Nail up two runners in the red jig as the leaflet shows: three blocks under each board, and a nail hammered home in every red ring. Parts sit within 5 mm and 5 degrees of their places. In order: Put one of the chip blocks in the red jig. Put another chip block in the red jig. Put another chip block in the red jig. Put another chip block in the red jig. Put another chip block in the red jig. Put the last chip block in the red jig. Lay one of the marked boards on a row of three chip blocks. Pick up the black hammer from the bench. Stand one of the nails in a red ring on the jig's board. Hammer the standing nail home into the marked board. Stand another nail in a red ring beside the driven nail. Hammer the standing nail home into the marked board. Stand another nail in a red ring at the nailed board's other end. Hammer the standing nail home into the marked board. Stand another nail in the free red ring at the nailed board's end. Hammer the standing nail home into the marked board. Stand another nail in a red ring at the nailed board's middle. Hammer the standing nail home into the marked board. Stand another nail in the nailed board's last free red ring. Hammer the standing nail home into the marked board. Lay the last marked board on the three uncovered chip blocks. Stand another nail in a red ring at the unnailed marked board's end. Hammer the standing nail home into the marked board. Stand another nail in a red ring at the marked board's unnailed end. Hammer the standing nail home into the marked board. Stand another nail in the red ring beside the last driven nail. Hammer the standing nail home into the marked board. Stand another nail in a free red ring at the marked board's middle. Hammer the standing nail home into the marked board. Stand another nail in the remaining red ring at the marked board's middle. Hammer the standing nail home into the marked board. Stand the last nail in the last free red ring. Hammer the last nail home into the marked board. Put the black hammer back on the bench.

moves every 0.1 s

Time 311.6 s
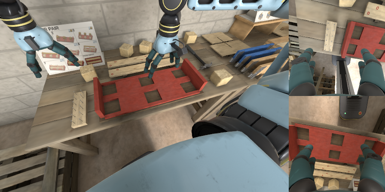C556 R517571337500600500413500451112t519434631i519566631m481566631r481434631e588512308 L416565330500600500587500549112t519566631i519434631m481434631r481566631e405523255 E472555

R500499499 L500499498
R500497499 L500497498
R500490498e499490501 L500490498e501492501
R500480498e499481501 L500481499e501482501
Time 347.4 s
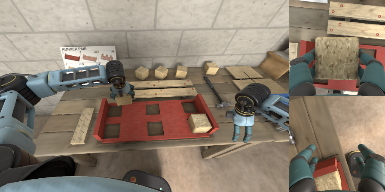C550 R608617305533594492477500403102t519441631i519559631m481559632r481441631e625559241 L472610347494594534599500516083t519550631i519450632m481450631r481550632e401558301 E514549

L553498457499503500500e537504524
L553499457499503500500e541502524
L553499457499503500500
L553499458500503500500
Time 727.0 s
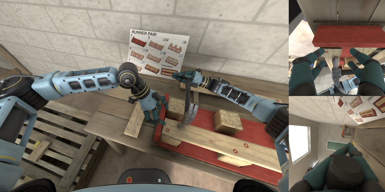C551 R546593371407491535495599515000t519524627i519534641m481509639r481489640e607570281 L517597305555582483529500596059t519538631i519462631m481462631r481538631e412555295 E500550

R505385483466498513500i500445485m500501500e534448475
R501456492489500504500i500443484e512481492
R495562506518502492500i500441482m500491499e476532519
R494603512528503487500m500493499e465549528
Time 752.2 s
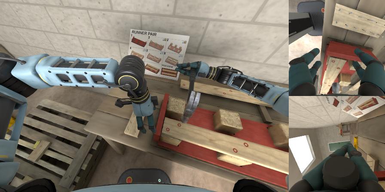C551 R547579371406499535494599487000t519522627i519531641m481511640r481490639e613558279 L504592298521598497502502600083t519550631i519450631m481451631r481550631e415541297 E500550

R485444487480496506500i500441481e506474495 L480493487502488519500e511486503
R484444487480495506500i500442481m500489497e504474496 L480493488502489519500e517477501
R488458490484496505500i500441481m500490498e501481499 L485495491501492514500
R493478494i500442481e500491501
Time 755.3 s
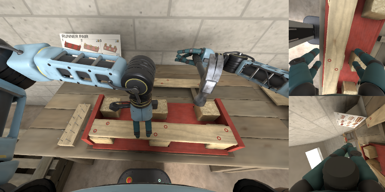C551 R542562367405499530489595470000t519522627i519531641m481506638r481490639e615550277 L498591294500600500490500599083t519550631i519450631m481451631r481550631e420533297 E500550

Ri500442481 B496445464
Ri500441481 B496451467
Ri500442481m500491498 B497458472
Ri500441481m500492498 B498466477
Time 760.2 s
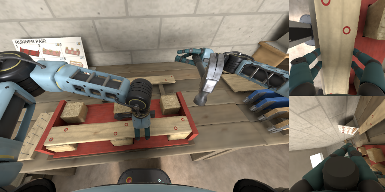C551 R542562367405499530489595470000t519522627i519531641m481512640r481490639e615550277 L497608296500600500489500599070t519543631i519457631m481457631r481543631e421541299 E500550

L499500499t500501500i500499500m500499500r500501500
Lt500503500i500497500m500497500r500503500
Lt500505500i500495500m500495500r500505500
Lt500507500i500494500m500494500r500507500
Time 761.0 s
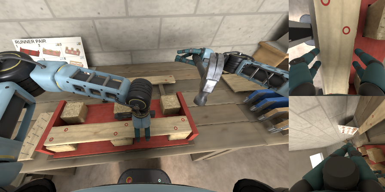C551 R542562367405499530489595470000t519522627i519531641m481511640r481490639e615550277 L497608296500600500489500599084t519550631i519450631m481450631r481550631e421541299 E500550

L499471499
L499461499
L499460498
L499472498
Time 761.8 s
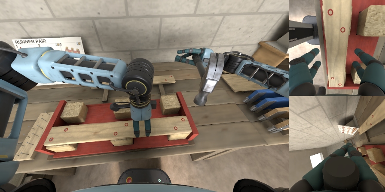C551 R542562367405499530489595470000t519522627i519531641m481512640r481490639e615550277 L497593296500600500489500599084t519550631i519450631m481450631r481550631e420535298 E500550

hold
Rm500488497
hold
L498499500
Rm500489497
hold
L499500499
hold
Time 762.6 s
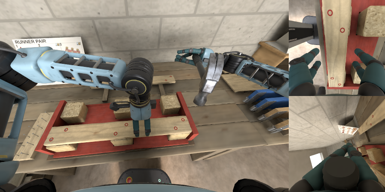C551 R542562367405499530489595470000t519522627i519531641m481508639r481490639e615550277 L497593296500600500489500599084t519550631i519450631m481450631r481550631e420535298 E500550

hold
L490499498t500488500i500512500m500512500r500488500
Rm500492498 L479499498501500498500
L461499498501500496500t500488500i500512500m500511500r500489500
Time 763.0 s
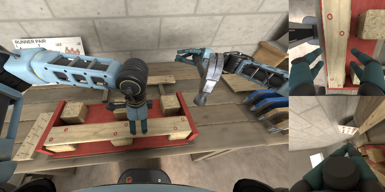C551 R542562367405499530489595470000t519522627i519531641m481508639r481490639e615550277 L493593296502600500489500599065t519540631i519459631m481459631r481541631e417535297 E500550

L446500498501500494500t500488500i500512500m500511500r500489500
Rm500492498 L436500497500500493500t500488500i500512500m500512500r500488500
L433500497500500492500t500488500i500512500m500512500r500488500
Rm500493498 L433500497500500492500t500488500i500512500m500512500r500488500
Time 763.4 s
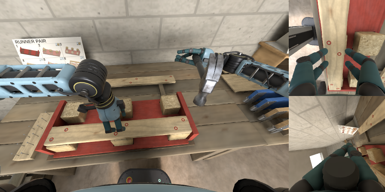C551 R542562367405499530489595470000t519522627i519531641m481509639r481490639e615550277 L472593296511599501489500599037t519526631i519472631m481471631r481528631e394540282 E500550

L433500497501500493500t500488500i500513500m500513500r500487500
Rm500492498 L433500497501500493500t500495500i500512500m500512500r500488500
Rm500493499 L433500497501500493500t500495500i500506500m500506500r500494500
L433500498500500493500t500498499i500502499m500502499r500498499
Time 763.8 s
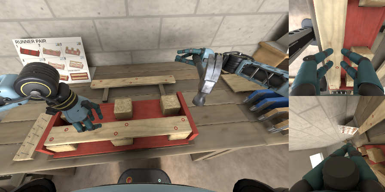C551 R542562367405499530489595470000t519522627i519531641m481512640r481490639e615550277 L449593295521598503489500599016t519516631i519484631m481483631r481517631e376547254 E500550

L433500498500500494500t500494499i500506498m500506498r500494498
Rm500490498 L433499498500499494500t499500500i500501500m500501500r500499500
Rm500491498e500497501 L433500498501500493500t500497499i500506498m500506498r500494498e501513441
L432500498501500493500t500501501i500499501m500500501r500500501e505513451
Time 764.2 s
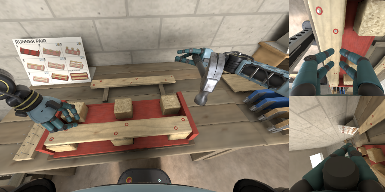C551 R542562367405499530489595470000t519522627i519531641m481515641r481490639e615550277 L426593294530595503489500599010t518513630i519487630m481487630r481513630e374551228 E500550

Rm500489498 L433500498501500493500e506511462
L433500498501500493500r500502501e506507473
Rm500488497 L433500497501500493500e505505482
Rm500487497 L432500497501500493500
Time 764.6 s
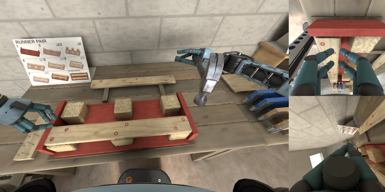C551 R542563367405499530489595470000t519522627i519531641m481513640r481490639e615550278 L403593294539592505489500599013t519515631i519486631m481486631r481514631e376555216 E500550

L433500498501500493500
Rm500486496 L433502500500500494500
L434503502500500495500
Rm500487496 L436506507500500497500e494496525
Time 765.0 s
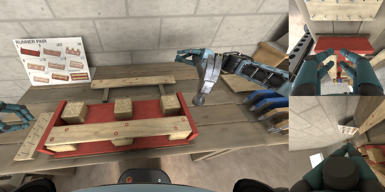C551 R542563367405499530489595470000t519522627i519531641m481507638r481490639e615550278 L380594294547588505489500599013t519515631i519486631m481486631r481514631e376554217 E500550

Rm500490498 L438509512500500498500e494497532
L439512517
L443512519
Rm500490497 L461509514
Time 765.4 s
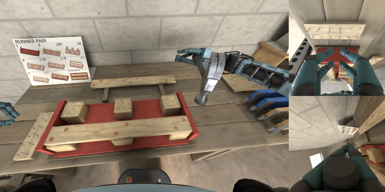C551 R542562367405499530489595470000t519522627i519531641m481510640r481490639e615549277 L362597298550587505489501599013t519515631i519486631m481486631r481514631e374552230 E500550

L481504507501499502500
L495501501
hold
Rm500489497
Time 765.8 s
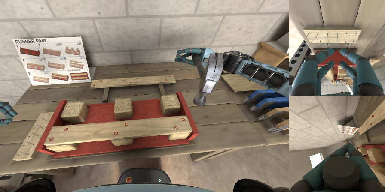C551 R542562367405499530489595470000t519522627i519531641m481507639r481490639e616549277 L356598300548587506488500599013t519515631i519486631m481486631r481514631e373551234 E500550

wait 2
Rm500491498 L501499500
hold
Rm500492498 L501499500
Rm500493499
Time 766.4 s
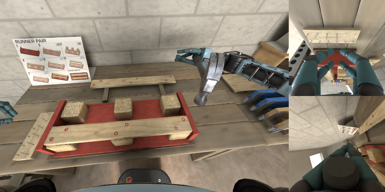C551 R542562367405499530489595470000t519522627i519531641m481509639r481490639e615549277 L357598300548588506488500599013t519515631i519486631m481486631r481514631e373551234 E500550

hold
hold
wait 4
Rm500486497
L501500499
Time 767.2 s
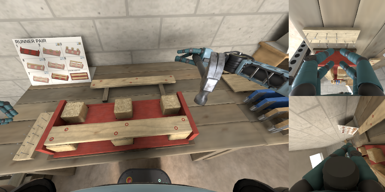C551 R542562367405499530489595470000t519522627i519531641m481514640r481490639e615549277 L357599301548588506488500599013t519515631i519486631m481486631r481514631e373551234 E500550

L500506498
Rm500487497 L499515498
L497530497
Rm500488497 L495542497
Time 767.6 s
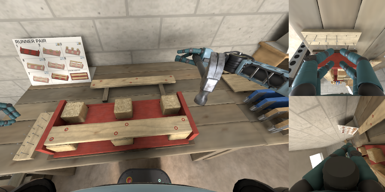C551 R542562367405499530489595470000t519522627i519531641m481511640r481490639e615549277 L356603300548587506488500599013t519515631i519486631m481486631r481514631e373552234 E500550

L495546497
Rm500489497 L495543497500500500500
L497534498
L499527498
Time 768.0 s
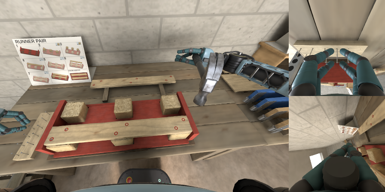C551 R542562367405499530489595470000t519522627i519531641m481509639r481490639e616549277 L354619300549587505489501599013t519515631i519486631m481486631r481514631e374553238 E500550

L500523499
L501521498
L501515499
hold
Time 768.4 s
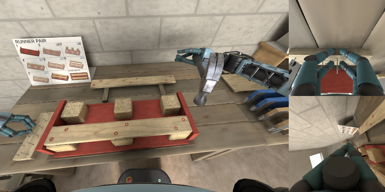C551 R542562367405499530489595470000t519522627i519531641m481508639r481490639e616549277 L355627300549587505489500599013t519515631i519486631m481486631r481515631e374554241 E500550

L500501499
Rm500492498
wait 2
Rm500492498
hold
L501499498
Rm500492498
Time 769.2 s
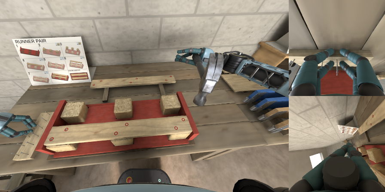C551 R542562367405499530489595470000t519522627i519531641m481509639r481490639e615549277 L354627300548587505489500599013t519515631i519486631m481486631r481515631e374554241 E500550

hold
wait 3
Rm500493499
hold
hold
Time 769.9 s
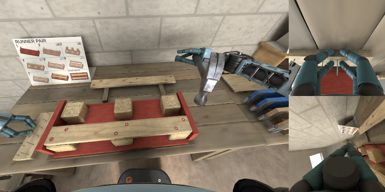C551 R542562367405499530489595470000t519522627i519531641m481513640r481490639e615549277 L355627300548587505489500599013t519515631i519486631m481486631r481515631e374554240 E500550

Rm500491498 L500499499
Rm500491498 L500499500
hold
hold
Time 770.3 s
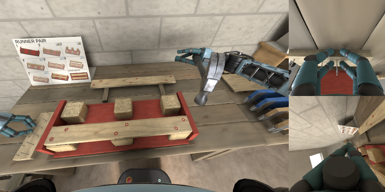C551 R542562367405499530489595470000t519522627i519531641m481515641r481490639e615549277 L354627300548587505488500599013t519515631i519486631m481486631r481515631e374554241 E500550

Rm500489498 L500499499
Lt500494500i500505500m500506500r500495500
Rm500488497
Lt500494500i500506500m500506500r500495500
Rm500488497 Lt500494500i500506500m500506500r500495500
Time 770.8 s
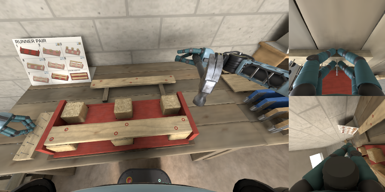C551 R542562367405499530489595470000t519522627i519531641m481512640r481490639e615549277 L354627300548587505488500599002t519509631i519490631m481491631r481510631e374554241 E500550

Rm500487496 Li500506500m500505500r500495500
Rm500487496 Lt500498499i500502499m500502499
Rm500487496 Lt500498498i500503498m500503498r500497498
Lr500498498
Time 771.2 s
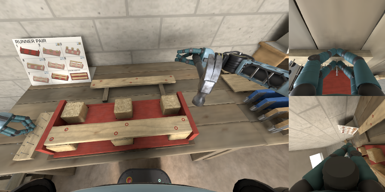C551 R542562367405499530489595470000t519522627i519531641m481506638r481490639e615549277 L354627300548587505488500599000t519506631i519493631m481492632r481508631e374554241 E500550

Lt500498499
Li500502499
Rm500491498
hold
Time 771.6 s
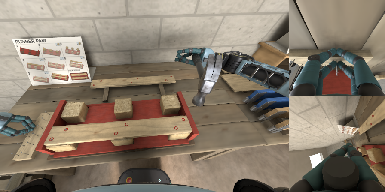C551 R542562367405499530489595470000t519522627i519531641m481506638r481490639e615549277 L354627300548587505489500599000t519506631i519493631m481493631r481509631e374554241 E500550

L501498499
L501495499
Rm500491498 L501489499
L500483498
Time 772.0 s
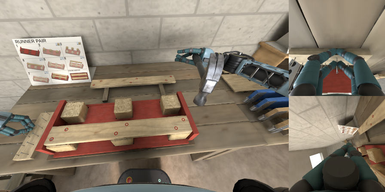C551 R542562367405499530489595470000t519522627i519531641m481508639r481490639e615549277 L354625300548587505489500599000t519506631i519492631m481493631r481509631e374553240 E500550

Rm500492498 L501475499
Rm500493499 L502466499
L504456499
L506445499
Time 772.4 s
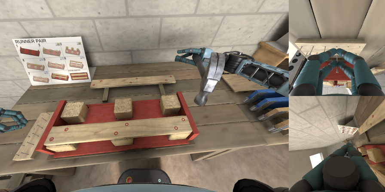C551 R542562367405499530489595470000t519522627i519531641m481513640r481490639e616549277 L355613300548588506488500599000t519506631i519492631m481493631r481509631e374552236 E500550

L510441499
L517444499500501500500
Rm500487497e500497501 L530457498e500502486
L544473497500502499500e502504481
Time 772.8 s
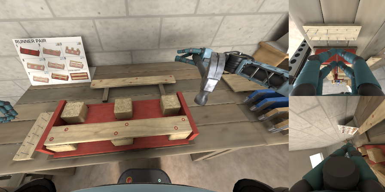C551 R542562367405499530489595470000t519522627i519531641m481513640r481490639e615549277 L362595300547588506489499599000t519506631i519492631m481493631r481509631e374551231 E500550

Rm500487497 L556486496e502507479
L564494496500502498500e502505481
L567498495500502498500e502504484
L569499495500503498500e502503488
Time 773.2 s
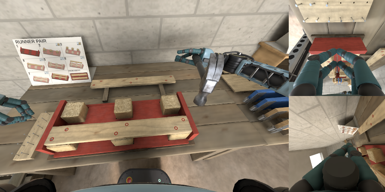C551 R542562367405499530489595470000t519522627i519531641m481511640r481490639e615549278 L383593299547588505491499600000t519506631i519492631m481493631r481509631e374553223 E500550

Rm500489497 L569499495e502504490
L569499495500502499500
L569499495500502499500
Rm500490498 L568500495500503498500
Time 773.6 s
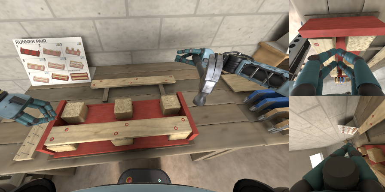C551 R542562367405499530489595470000t519522627i519531641m481509639r481490639e615549278 L407593299547588503494499600000t519506631i519492631m481493631r481509631e375554221 E500550

Rm500491498 L568500495
L568500495500502498500
L569499495500502499500
L569499495500502499500
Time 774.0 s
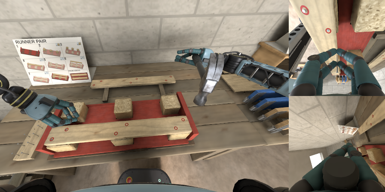C551 R542562367405499530489595470000t519522627i519531641m481509639r481490639e615549278 L430593298547588502496500600000t519506631i519492631m481493631r481509631e374553225 E500550

L569499495501502498500
Rm500491498 L569500495501502498500
L568500494500503498500
L568499494
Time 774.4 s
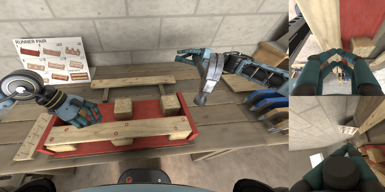C551 R542562367405499530489595470000t519522627i519531641m481511640r481490639e615549278 L454593297548588501499499600000t519506631i519492631m481493631r481509631e373550240 E500550

L568499494500502498500
L569500495500502498500e522485567
L569500494501502499500e530481569
L568500494501502499500e539481568
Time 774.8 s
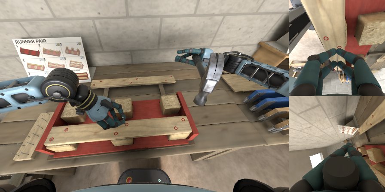C551 R542562367405499530489595470000t519522627i519531641m481512640r481490639e615549277 L478593296548588500501499600000t519506631i519492631m481493631r481509631e380545263 E500550

L568499494501502499500e544484564
L568499494500502498500e553487560
L568499495500502498500e559487554
L568500495500502498500
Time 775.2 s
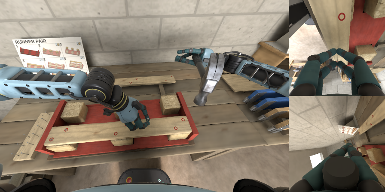C551 R542562367405499530489595470000t519522627i519531641m481512640r481490639e615549277 L499593296548588499504499600000t519506631i519492631m481493631r481509631e397540285 E500550

L566501495
L564502494500502499500
L555506495
Rm500488497 L542513497
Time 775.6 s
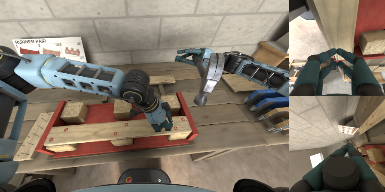C551 R542562367405499530489595470000t519522627i519531641m481512640r481490639e615549277 L521594295548588498506499600000t519506631i519492631m481493631r481509631e418537298 E500550

L527515499501500498500
Rm500487497
L504504498
hold
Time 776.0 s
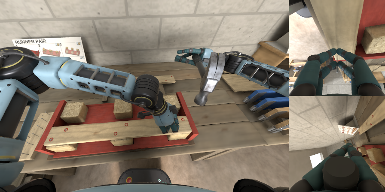C551 R542562367405499530489595470000t519522627i519531641m481511640r481490639e615549277 L528598295549587498506499600000t519506631i519492631m481493631r481509631e425539300 E500550

Rm500489497
Rm500489497
L499500499
Rm500489497
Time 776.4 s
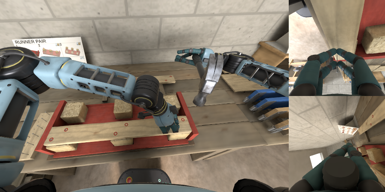C551 R542562367405499530489595470000t519522627i519531641m481509639r481490639e615549277 L528598295549587498506499600000t519506631i519492631m481493631r481509631e425539300 E500550

Rm500489497 L497500499
Rm500489497 L497500499
Rm500490497
hold
Rm500492498
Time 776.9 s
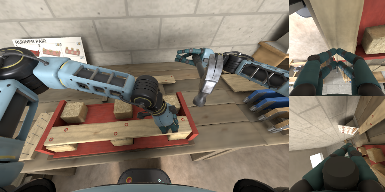C551 R542562367405499530489595470000t519522627i519531641m481507638r481490639e615549277 L527598295549587498506499600000t519506631i519492631m481493631r481509631e425539300 E500550

hold
hold
Rm500492498
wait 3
Rm500492499 L500502499
L501504499499500500500
L501506500
Rm499491498 L500506500499500500500
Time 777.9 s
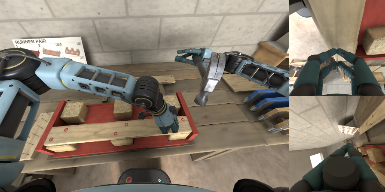C551 R542562367405499530489595470000t519522627i519531641m481513640r481490639e615549277 L528599295549587497506499600000t519506631i519492631m481493631r481509631e425540300 E500550

Rm499488497 L500506499
L499506498
hold
hold
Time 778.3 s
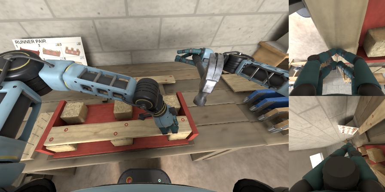C551 R542562367405499530489595470000t519522627i519531641m481510640r481490639e615549277 L528602295549587497506500600000t519506631i519492631m481493631r481509631e426541301 E500550

L499500499
hold
hold
hold
hold
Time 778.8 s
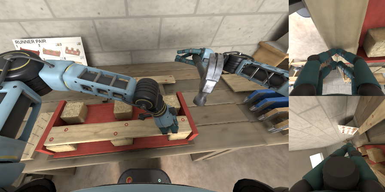C551 R542562367405499530489595470000t519522627i519531641m481509639r481490639e615549277 L528602295549587497506500600000t519506631i519492631m481493631r481509631e426541301 E500550

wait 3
R496498501m499492498
R494509503499500498500
R492567505517501491500
R491615503533502486500
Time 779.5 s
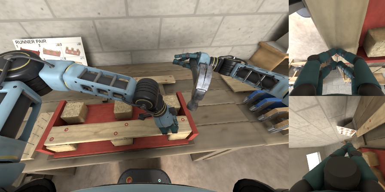C551 R541568368405499530492597476000t519522627i519531641m481508639r481490639e613552280 L528602296549587497506500600000t519506631i519492631m481493631r481509631e426541301 E500550

R495566500516501492500
R501472498487500503500e505489495
R503415496471500508500m499496499e513461490 Le500498500
R502419494473500508500m499495499e510464492
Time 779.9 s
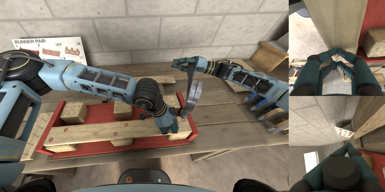C551 R540570368405500531493597478000t519522627i519531641m481509639r481490639e613555279 L528602295549587497506500600000t519506631i519492631m481492631r481509631e426541300 E500550

R501453496481500505500e503478497
R500479499e499490501 Le501500500
Re498496503
hold
